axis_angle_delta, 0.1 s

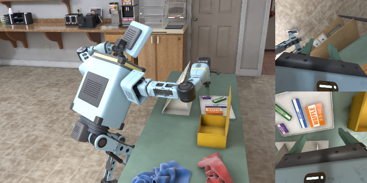R 451 -516 174, 9 -10 -99, -75 -66 0, 108. L 412 305 160, 20 -10 -98, 91 -34 22, 50. Base. Camera -1037 -1486 952, 61 68 -40, 73 -68 -5

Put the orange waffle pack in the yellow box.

right position: 0.9 -0.4 -1.2
left position: 0.0 0.0 0.0
base: 0.0 0.0 0.0
